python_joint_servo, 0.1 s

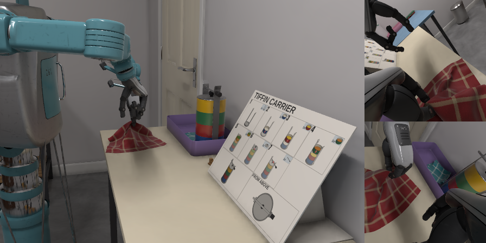R joints 96 25 -101 117 63 -71 68, 400 -26 932, -22 -13 -97, 83 49 -26, 30, tips 15 15 124, 15 78 125, 6 43 74. L joints 96 51 -120 115 85 -27 -15, 405 142 856, 0 1 -100, -26 97 1, 0, tips 16 -41 123, 19 -54 124, 7 -45 63. Torso joints 308. Base. Camera 436 -1185 1232, 12 96 -27, 99 -12 2
right.servo_j([1.676, 0.428, -1.756, 2.044, 1.107, -1.246, 1.185])
right.gripper.move(0.030)
right.move_thumb(0.015, 0.015, 0.124)
right.move_index(0.015, 0.078, 0.125)
right.move_middle(0.006, 0.043, 0.074)
left.servo_j([1.669, 0.890, -2.091, 1.999, 1.477, -0.463, -0.254])
left.gripper.move(0.000)
left.move_thumb(0.016, -0.041, 0.123)
left.move_index(0.019, -0.054, 0.124)
left.move_middle(0.007, -0.045, 0.063)
torso.move(0.308)
base.move(0.000, 0.000, 0.000)

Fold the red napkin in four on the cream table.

right.servo_j([1.664, 0.421, -1.763, 2.039, 1.081, -1.240, 1.199])
right.gripper.move(0.031)
right.move_middle(0.006, 0.044, 0.074)
left.move_thumb(0.017, -0.055, 0.117)
left.move_index(0.019, -0.040, 0.118)
left.move_middle(0.007, -0.044, 0.064)
